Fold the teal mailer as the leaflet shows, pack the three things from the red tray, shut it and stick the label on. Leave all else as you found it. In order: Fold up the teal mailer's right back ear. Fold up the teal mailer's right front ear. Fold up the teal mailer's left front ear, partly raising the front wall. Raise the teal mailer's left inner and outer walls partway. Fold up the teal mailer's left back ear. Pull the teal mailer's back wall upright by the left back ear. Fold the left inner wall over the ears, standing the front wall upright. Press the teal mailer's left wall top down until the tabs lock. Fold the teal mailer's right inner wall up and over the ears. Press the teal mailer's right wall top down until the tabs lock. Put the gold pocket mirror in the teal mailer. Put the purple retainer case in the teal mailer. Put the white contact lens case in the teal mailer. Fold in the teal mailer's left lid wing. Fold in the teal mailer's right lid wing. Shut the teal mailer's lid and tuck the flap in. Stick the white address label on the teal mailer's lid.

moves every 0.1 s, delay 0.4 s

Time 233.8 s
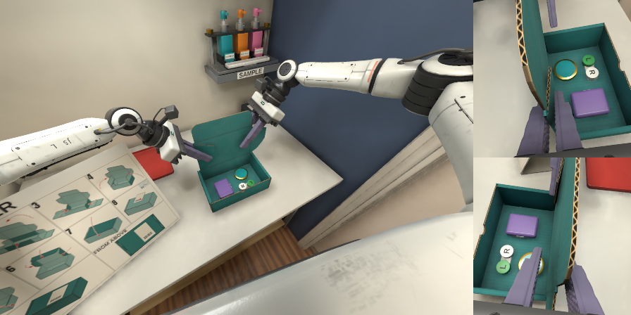C549 R503601358448582477459500591043e586529317 L474606344558577526541500409008e390545267 E483549

R529482526504500491500e489487502 L500501500
R519488531503500492500
R504502532503500492500
R491517528504500491500
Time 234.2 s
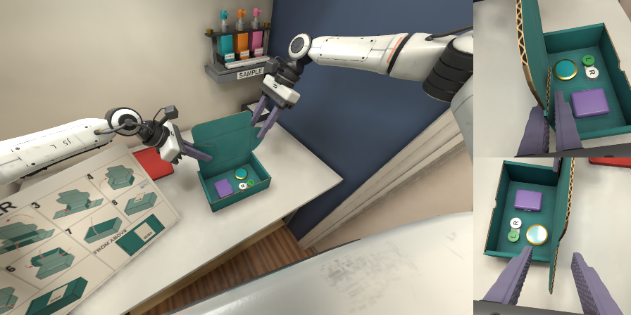C549 R519591366462591483459500591056e587521315 L474606344558577527541500409008e390545267 E483549

R486531513504500491500
R490538498504500492500
R500525486503500495500
R508508479e525490492
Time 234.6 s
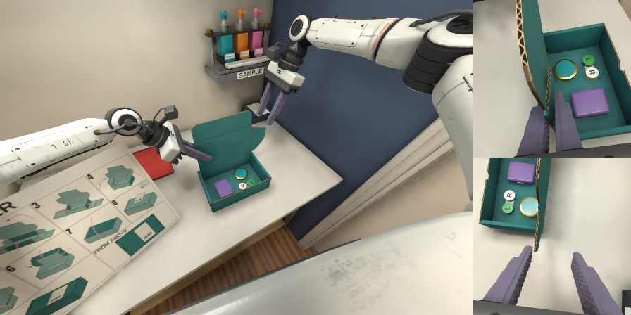C549 R522591379474596488459500591056e573521320 L474606344558577527541500409008e390545267 E483549

R509501476500500502500e529489490
R507501474498500504500
R502501475496499506500
R496501477495499508500
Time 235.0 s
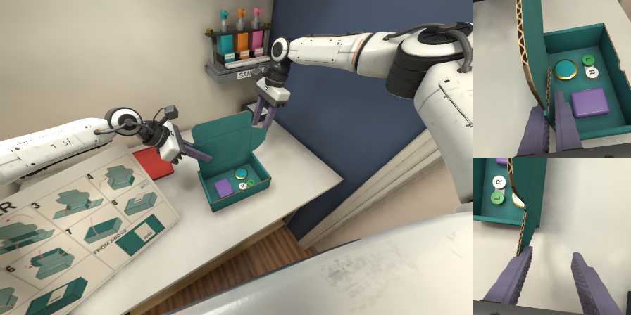C549 R521601374481598492459500591056e576521319 L474606344559577526540500408008e390545267 E483549

R488504479495499509500
R482507482494500510500
R477506486494500510500
R475503489495500510474
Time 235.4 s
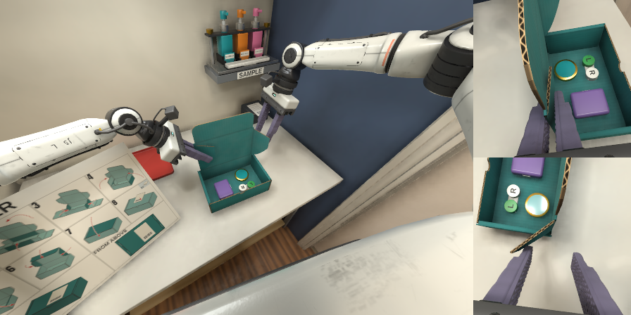C549 R522601364473596489459499591056e587521315 L475606344559577525539500408008e390546267 E483549

R475502492495500511500 L500501501500499500500
R479503495495500511460e497512503
R482504499496500510460e496512503
R484506498496500509490e496514503
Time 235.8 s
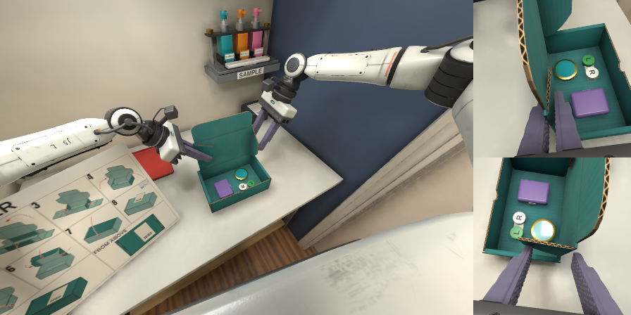C549 R511604357457588481459500591056e589526315 L474606344559577526541500409008e390545267 E483549

R488507497495499507495e496514502
R491507499496499506500e495510502
R493507499498500504500e498508501 L502501503
R494506498e499503500
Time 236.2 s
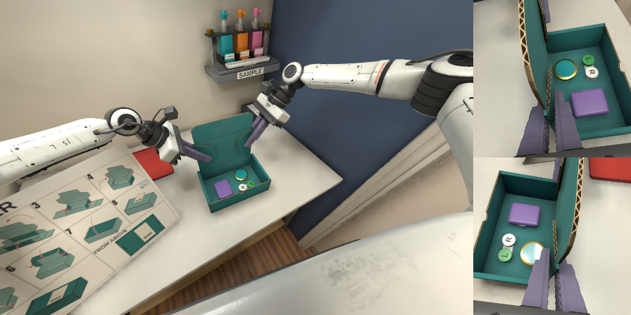C549 R505604358446581477460499591009e588532317 L474606344559577525539500408008e390546267 E483549

Re501503500
hold
hold
hold
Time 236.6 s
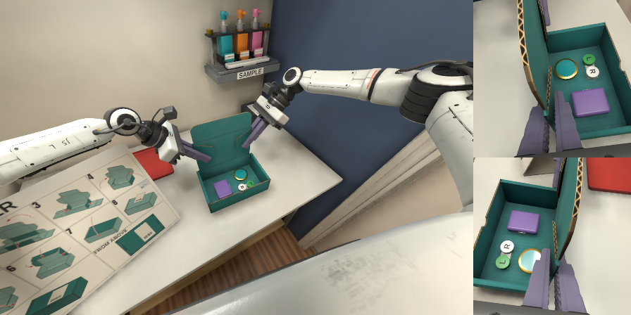C549 R504604358442577474458500591007e586534318 L473606344558577526540501408008e389545267 E483549

hold
hold
L503501502500499499536
hold
hold
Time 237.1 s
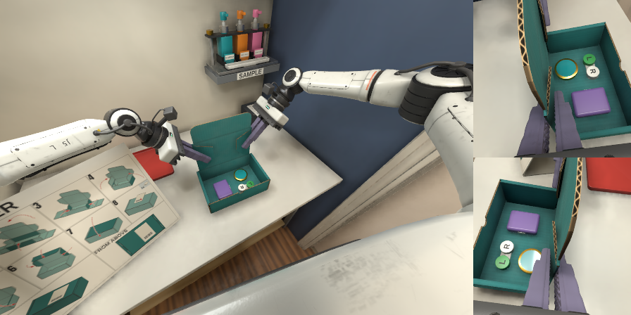C549 R504605358442577474458500591007e586535318 L473607344558577526540501408008e389546267 E483549

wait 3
L500500501500499500500
hold
L497499498499500501516
L492498492498500504500
